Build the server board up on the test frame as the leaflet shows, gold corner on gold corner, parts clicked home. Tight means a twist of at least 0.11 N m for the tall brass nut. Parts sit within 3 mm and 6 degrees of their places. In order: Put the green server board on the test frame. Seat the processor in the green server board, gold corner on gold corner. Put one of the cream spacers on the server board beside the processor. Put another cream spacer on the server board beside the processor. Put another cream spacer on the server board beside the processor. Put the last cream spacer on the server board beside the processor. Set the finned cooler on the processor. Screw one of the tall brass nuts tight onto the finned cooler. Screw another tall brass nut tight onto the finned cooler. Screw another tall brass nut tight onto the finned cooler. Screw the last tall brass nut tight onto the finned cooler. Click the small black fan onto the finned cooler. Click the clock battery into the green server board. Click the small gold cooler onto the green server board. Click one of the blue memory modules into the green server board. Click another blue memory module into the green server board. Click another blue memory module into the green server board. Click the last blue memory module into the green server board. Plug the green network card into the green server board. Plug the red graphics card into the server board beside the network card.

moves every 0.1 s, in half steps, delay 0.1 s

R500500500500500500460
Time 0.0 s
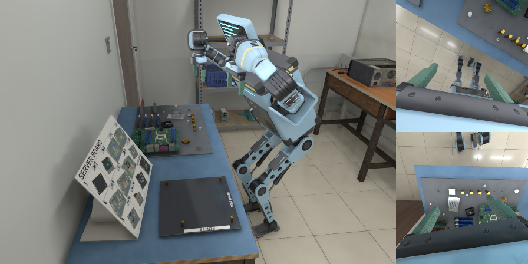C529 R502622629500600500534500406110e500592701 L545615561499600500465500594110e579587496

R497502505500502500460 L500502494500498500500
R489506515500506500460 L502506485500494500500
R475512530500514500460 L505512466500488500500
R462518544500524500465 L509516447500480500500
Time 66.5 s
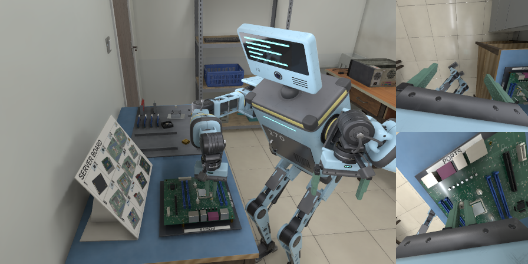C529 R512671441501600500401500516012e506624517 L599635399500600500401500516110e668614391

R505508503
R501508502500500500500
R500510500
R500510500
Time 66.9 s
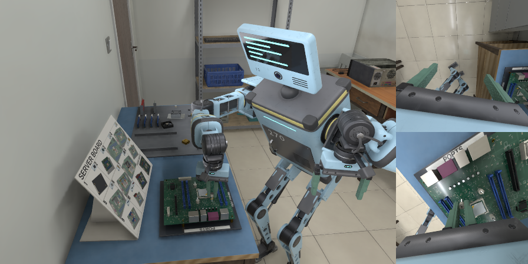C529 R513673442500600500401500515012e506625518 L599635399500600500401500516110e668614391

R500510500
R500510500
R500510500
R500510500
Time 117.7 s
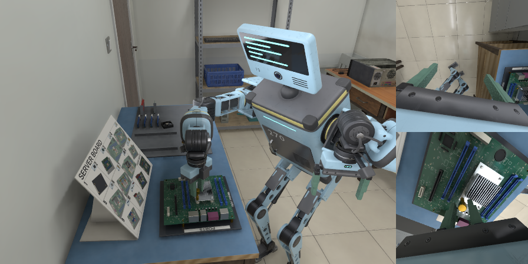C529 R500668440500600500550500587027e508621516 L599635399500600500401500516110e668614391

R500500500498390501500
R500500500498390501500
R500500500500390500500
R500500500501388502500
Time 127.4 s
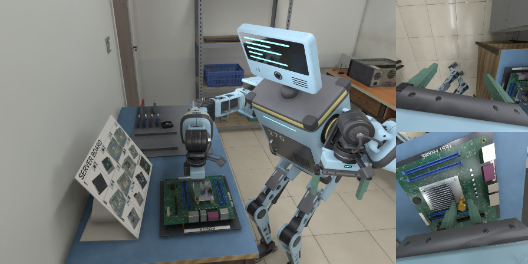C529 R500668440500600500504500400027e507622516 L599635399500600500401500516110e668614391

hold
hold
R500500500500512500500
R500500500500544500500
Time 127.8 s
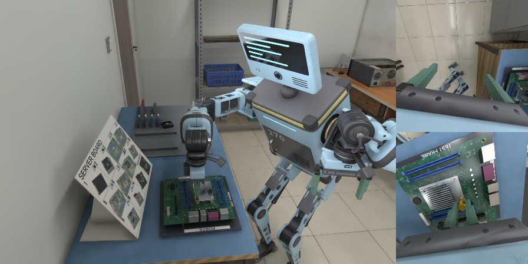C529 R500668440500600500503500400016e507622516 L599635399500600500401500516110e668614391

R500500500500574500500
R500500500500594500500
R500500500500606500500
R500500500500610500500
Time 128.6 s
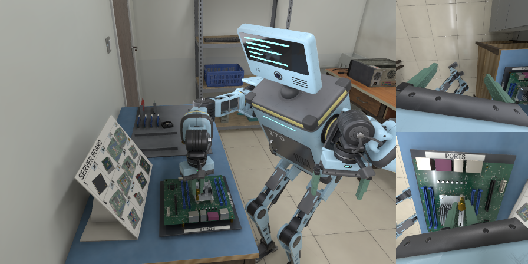C529 R500668440500600500402500482016e508622516 L599635399500600500401500516110e668614391

R499500498500610500500
R499500498500610500500
R499500498500612500500
R499500498498612501500
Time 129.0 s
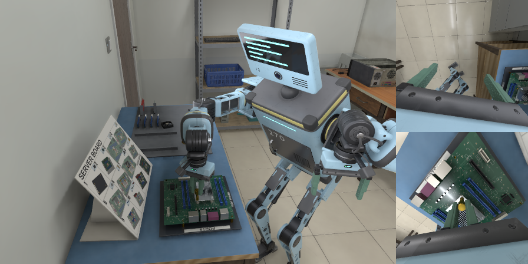C529 R500668440500600500420500561016e508622516 L599635399500600500401500516110e668614391

R497500500498612501500
R497500500500610500500e500494500
R497500500500610500500
R497500500498610501500
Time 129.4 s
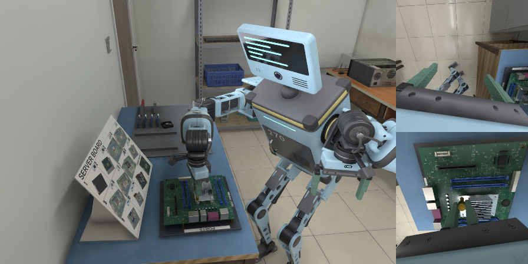C529 R500668440500600500492500600016e508622516 L600635399500600500401500516110e668614391

R497500500498606501500
R497500500500594500500
R498500501500574500500
R500500500500540500500
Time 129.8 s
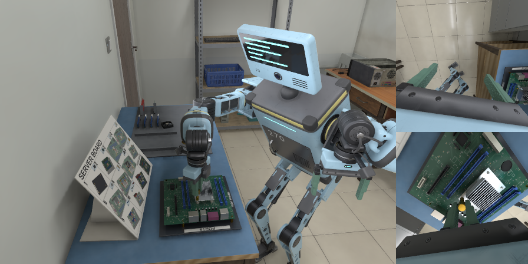C529 R500668440500600500561500579017e508622516 L599635399500600500401500516110e668614391

hold
hold
R500500500500500500528
hold
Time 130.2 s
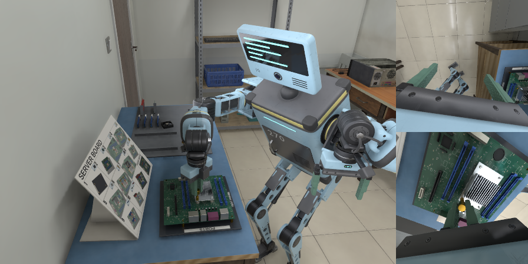C529 R500668441500600500569500573016e508622516 L599635399500600500401500516110e668614391

hold
hold
R500498500
R500490500
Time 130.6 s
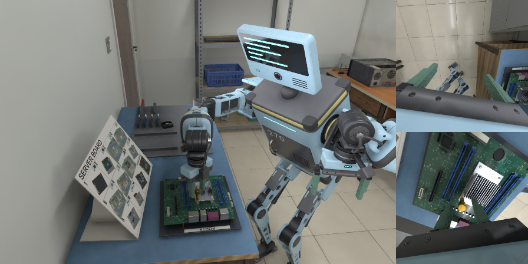C529 R500668441500600500569500573045e508621516 L599635399500600500401500516110e668614391

R500480500
R498476507
R496478520500496500500
R487484546500490500500
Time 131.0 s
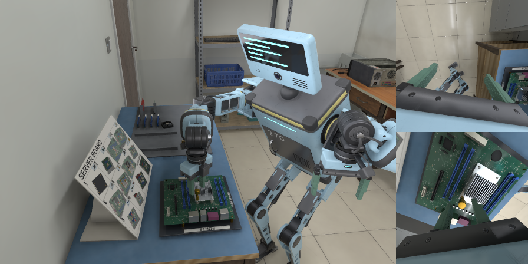C529 R499664442500600500569500573045e506619518 L599635399500600500401500516110e668614391

R480490571499486498500
R476494590499480498500
R476496603500472500500
R477496610500468500500
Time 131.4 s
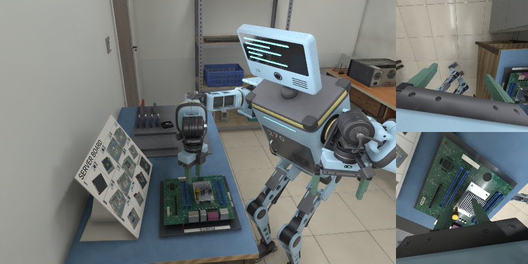C529 R495661458499600499558501581045e494620537 L599635399500600500401500516110e668614391

R479496609502466499500
R482498606502464499500
R483500605502462499500
R485500601502462499500
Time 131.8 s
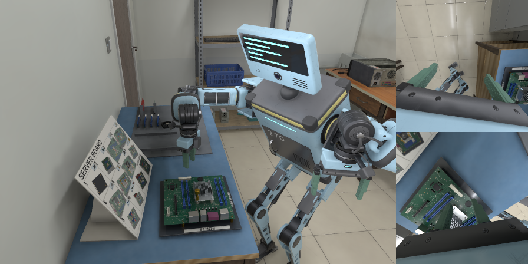C529 R491661481499600499535502593045e487621560 L599635399500600500401500516110e668614391

R486500600503462500500e492502594
R489500597503462500500e499498596
R491500593500462500500e504506592
R492502592500462500500e509510593
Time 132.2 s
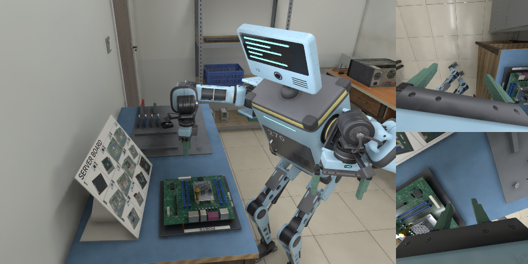C529 R488660503499600499507501600045e487622581 L599634399500600500401500516110e669614391

R494502593502462499500
R495498589502462499500
R498502589502462499500
R498500589500462500500
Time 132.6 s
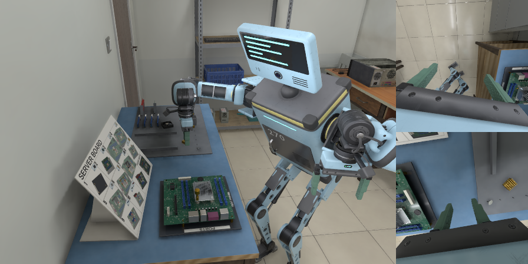C529 R488661520500600499482501598045e489624595 L599635399500600500401500516110e669614391

R500502591500464500500
R499502594500464500500
R501502595502462499500
R504504595502462499500
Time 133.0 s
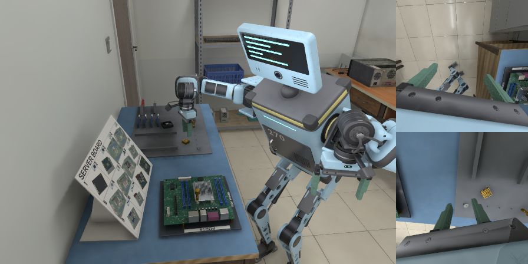C529 R488661543500600499452501588045e501626619 L599635399500600500401500516110e669614391

R506506598500462500500
R507506603501462502500
R510506606501462502500
R511510607500464500500e591506574
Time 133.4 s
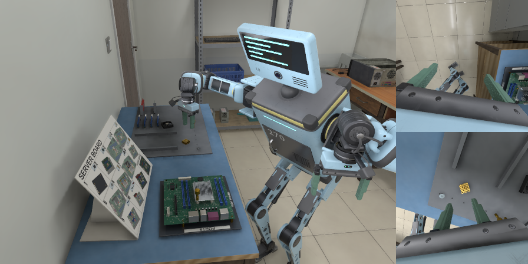C529 R489663565499600499429500570045e518626638 L599635399500600500401500516110e669614391

R513512609500466500500e599510565
R517516607500470500500e604512558
R517520605502474499500
R514526589502478499500
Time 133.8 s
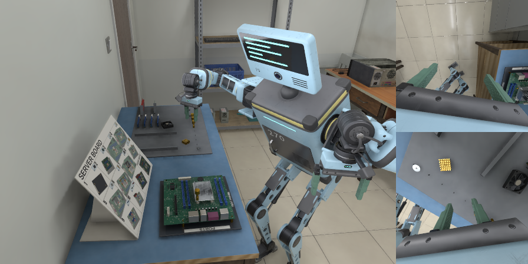C529 R493666589500600499414500551045e540628650 L599635399500600500401500516110e668614391

R513530566503484500500
R509528540501492502500
R504524520500496500500
R501516510
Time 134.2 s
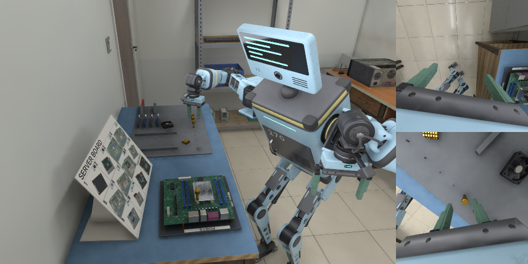C529 R495672601500600499409500542045e551628653 L599635399500600500401500516110e668614391

hold
hold
hold
R496504498
R492510499501500502500
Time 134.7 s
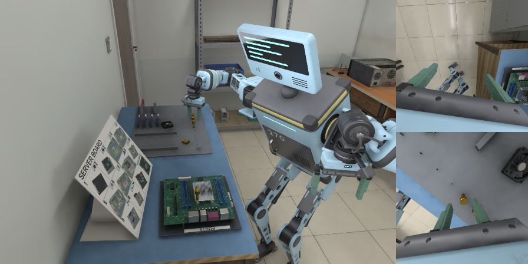C529 R495673602500600499409500542045e551628653 L599635399500600500401500516110e668614391

R493516501
R498520501
R501520502
R500516500
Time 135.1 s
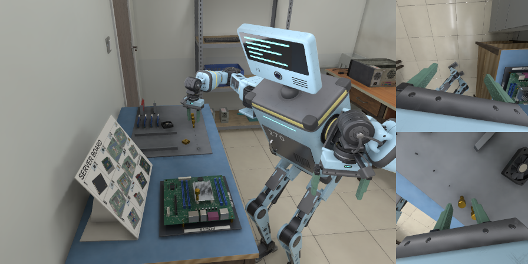C529 R494677602500600500409500542045e551627653 L599635399500600500401500516110e668614391

R500510500
Re500508500
hold
hold
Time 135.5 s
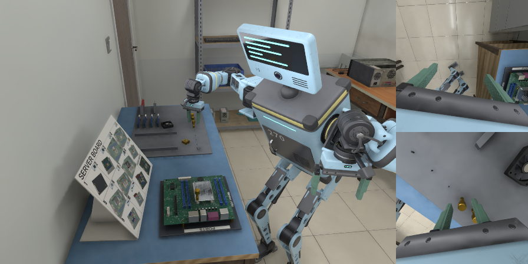C529 R494679602499600500409499542045e551628653 L599635399500600500401500516110e668614391

R500500500502498499460
R500500500502498499460
R500500500500500500461
hold
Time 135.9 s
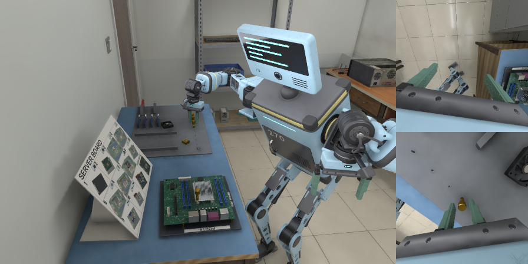C529 R494679602500600501409500541018e551628653 L599635399500600500401500516110e668614391

hold
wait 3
R500496500
R500490500
R500482500
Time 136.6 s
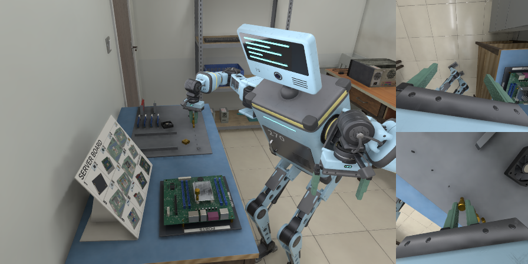C529 R494678602500600500409500541017e551628653 L599635399500600500401500516110e668614391

R500478500
R499476498
R500472494
R499466474500496500500
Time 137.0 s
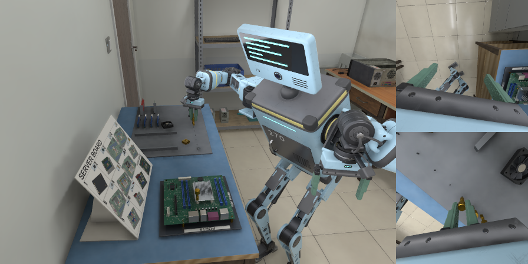C529 R494674602500600500409500542017e550628653 L599635399500600500401500516110e668614391

R499462450500490500500
R499466423500482500500
R501472404499478498500
R501480395500474497500
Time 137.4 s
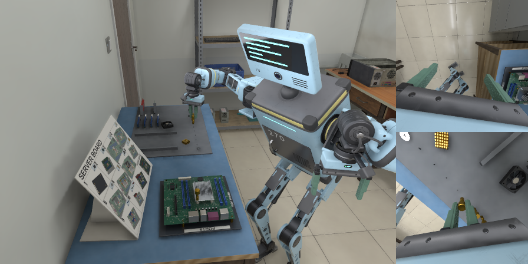C529 R494666589499600500405499532017e536627648 L599635399500600500401500516110e668614391

R503484394500468500500
R504486393500466500500
R507490396500466500500
R507492398497464500500e416496425
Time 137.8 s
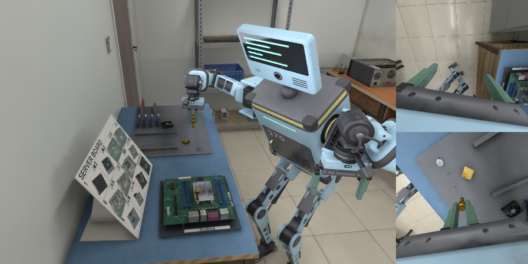C529 R495662566500600501400500509017e514626634 L599635399500600500401500516110e668614391

R506494404497464500500e426492424
R509494407500464500500e432490419
R509494410500464500500e440492419
R509494410497464500500
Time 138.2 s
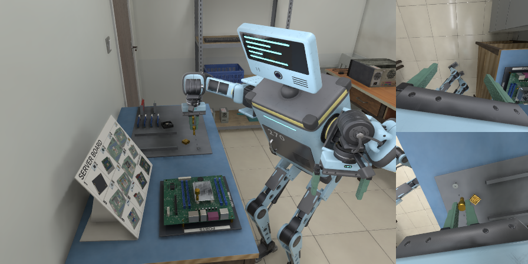C529 R496661545500600501402500482017e499625617 L599635399500600500401500516110e668614391

R510496411497464500500
R513498412500464500500
R513498412500464500500
R513498409498462501500
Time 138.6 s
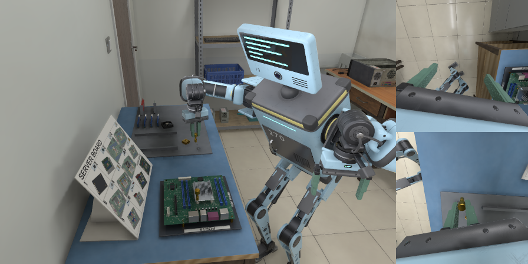C529 R498660526500600501410500456017e490624596 L599635399500600500401500516110e668614391

R515496410498464501500e479494409
R516496409500464500500e485492407
R518498405500464500500e491492402
R519498401498464501500e498492398
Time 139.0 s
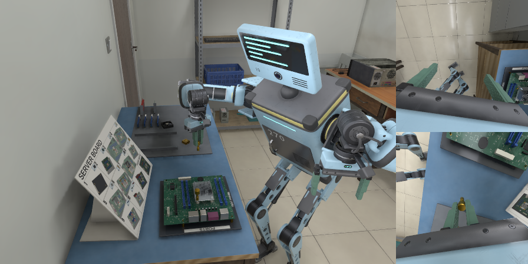C529 R501659505500600501426500432017e486623575 L599635399500600500401500516110e668614391

R521498399497466500500e505490400
R522500398499468498500e514474400
R522502398500470500500e519474406
R524502402498472501500e523486411
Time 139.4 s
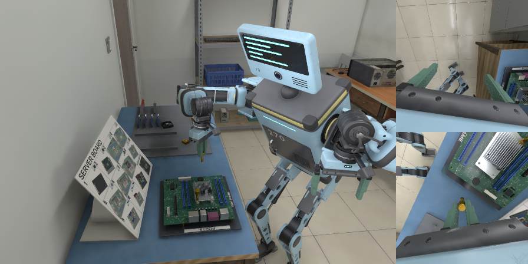C529 R506659483501600501446501416017e489618553 L599635399500600500401500516110e669613391

R523506411498478501500
R517506432498486501500
R511512455498492501500
R506518479497496500500
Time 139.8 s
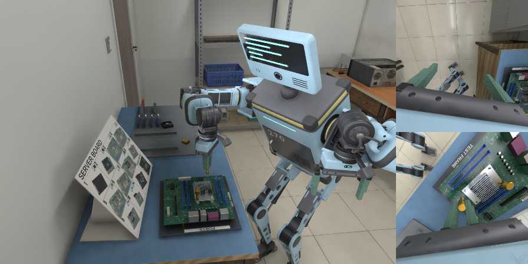C529 R510660466500600500458500409017e494619538 L599635399500600500401500516110e668614391

R500518494
R500512500500500500500
hold
R500500500
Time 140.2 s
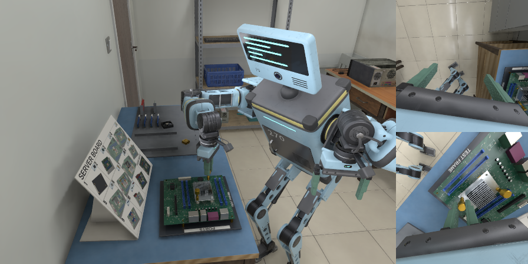C529 R511664464500600500460500408017e494620538 L599635399500600500401500516110e668614391

hold
hold
R500502500
R501506502
R501508502
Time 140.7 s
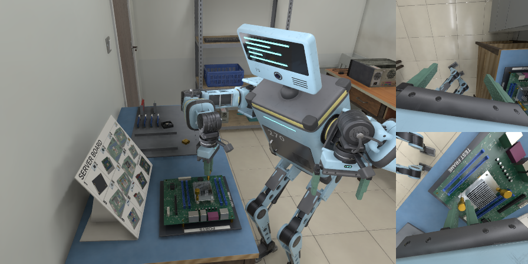C529 R511664464500600500460500409017e494620538 L599635399500600500401500516110e668614391

R500510500
R500510500
R500510500
R500510500
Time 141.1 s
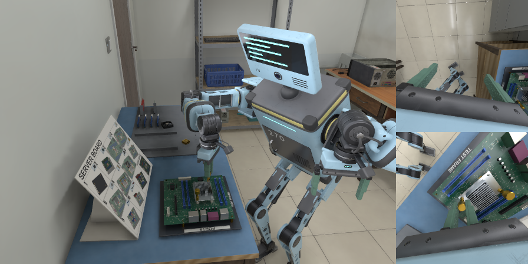C529 R511666464500600500460500409017e493622538 L599635399500600500401500516110e668614391

R500510500
R500506500
hold
hold
R500504500500542500500
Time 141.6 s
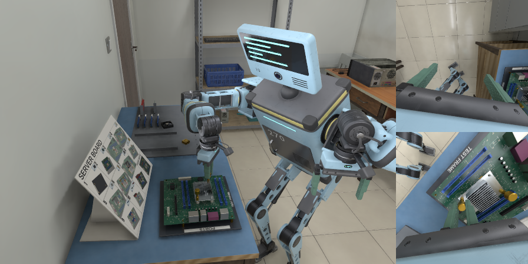C529 R511667464500600500460500409017e493622538 L599635399500600500401500516110e668614391

R500504500500584500500
R500504500500604500500
R500504500500610500500
R500504500500610500500e500492503
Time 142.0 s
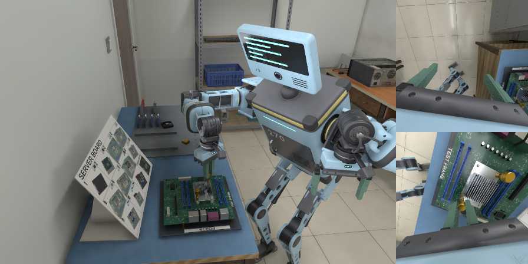C529 R511667464500600500415500448017e493622538 L599635399500600500401500516110e668614391

R500504500500612500500
R500504500500612500500
R500504500500612500500
R500504500500610500500
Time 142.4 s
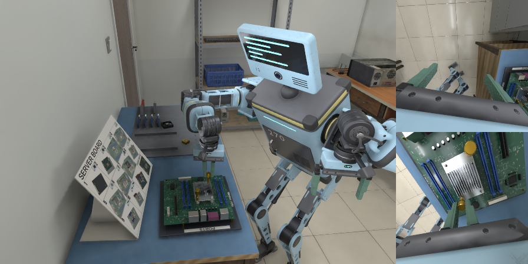C529 R511667464500600500402500518017e493620538 L599635399500600500401500516110e668614391

R500504500500612500500
R500504500500612500500
R500504500500610500500e500492503
R500504500500612500500
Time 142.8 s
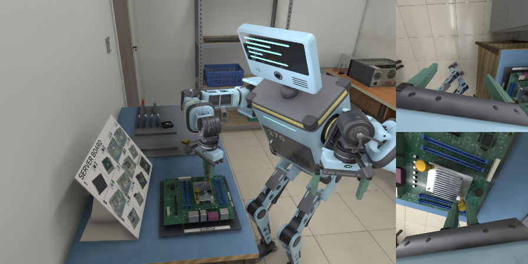C529 R511667464500600500456500590017e494619538 L599635399500600500401500516110e668614391

R500504500500612500500
R500504500500612500500
R500504500500612500500
R500504500500608500500
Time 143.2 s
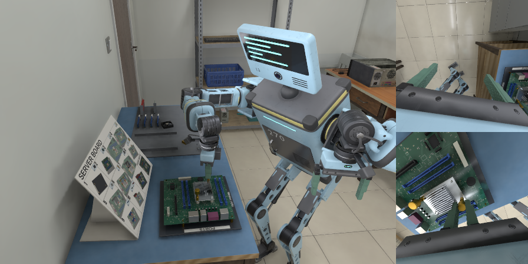C529 R511667464500600500537500593017e494618539 L599635399500600500401500516110e668614391

R500504500500598500500e502488499
R500504500500562500500
hold
hold
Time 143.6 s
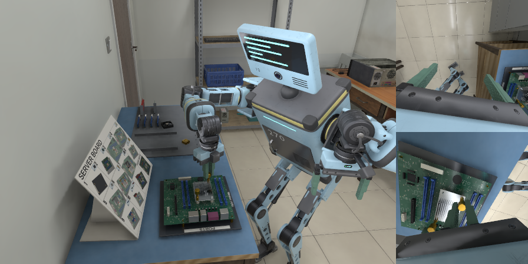C529 R511667464500600500581500558017e494616539 L599635399500600500401500516110e668614391

hold
R500500500
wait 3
R500500500500500500510
hold
hold
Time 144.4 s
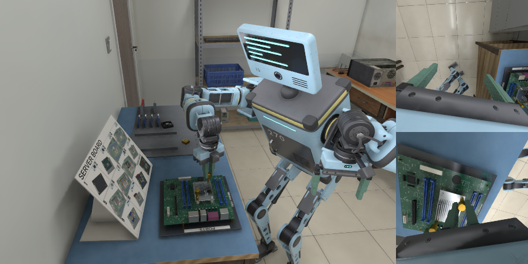C529 R511667464500600500581500558026e494616539 L599635399500600500401500516110e668614391

hold
R500500500500486500500
R500502500500450500500
R500504500500418500500
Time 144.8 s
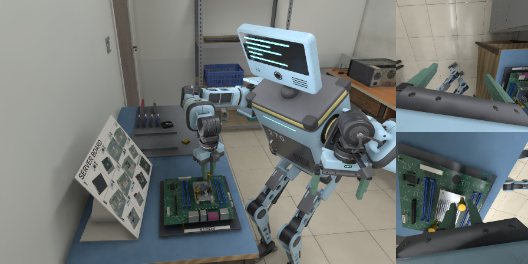C529 R511667464500600500576500565027e494617539 L599635399500600500401500516110e668614391

R500502500501400502500
R500500500500392500500
R500500500500388500500
R498500501500390500500
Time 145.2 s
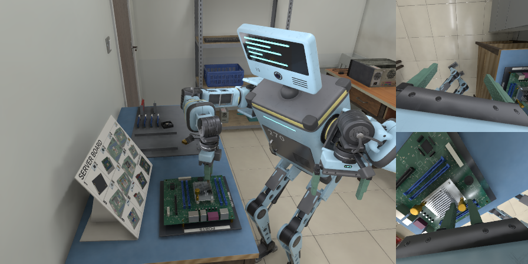C529 R511668464500600500509500600027e493619539 L599635399500600500401500516110e668614391

R500500500500390500500
R500500500500392500500
R502500499500392500500e500502500
R500500500500388500500
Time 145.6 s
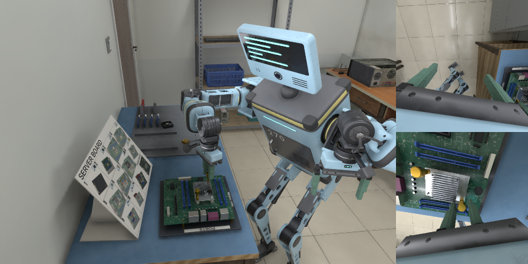C529 R511668464500600500433500575027e493620538 L599635399500600500401500516110e668614391

R500500500500388500500
R500502500500390500500
R500500500500390500500
R500500500500390500500
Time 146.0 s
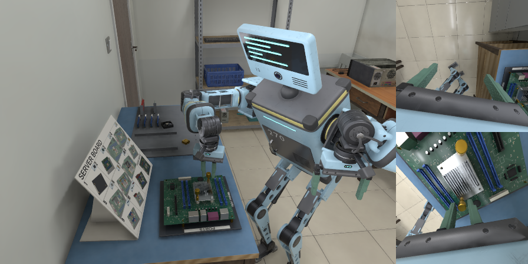C529 R511668464500600500400500500027e493622538 L599635399500600500401500516110e668614391

R500500500500392500500e500498500
R500500500500388500500
R500500500500390500500
R500500500500392500500
